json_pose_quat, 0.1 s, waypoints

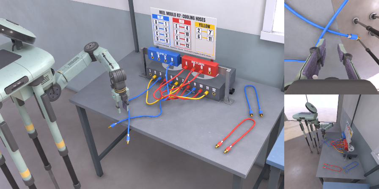R 436 -343 78, 4 12 -99, -95 31 0, 30. Base. Camera -543 -1355 1210, 60 52 -60, 59 -80 -11
{"arm": {"position": [0.436, -0.343, 0.078], "rotation": [0.052, -0.587, 0.807, 0.035], "gripper": 0.030}, "base": [0.000, 0.000, 0.000]}

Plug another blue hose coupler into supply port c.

{"arm": {"position": [0.389, -0.399, 0.069], "rotation": [0.088, -0.407, 0.908, 0.039]}, "base": [0.000, -0.001, 0.000]}
